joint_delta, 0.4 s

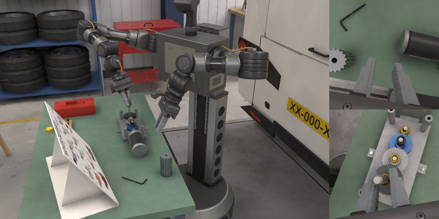R joints 107 36 -107 130 -44 4 -84, 417 -80 966, 0 53 -85, 100 1 0, 17. L joints 116 49 -107 125 -65 -3 -44, 523 254 1005, 37 -21 -90, -50 -87 0, 27. Torso joints 689. Base. Camera 1262 1070 1633, -62 -65 -45, -72 69 -1

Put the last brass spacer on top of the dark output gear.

R441495474486517444452484 L500500500501500500500500 B500500500
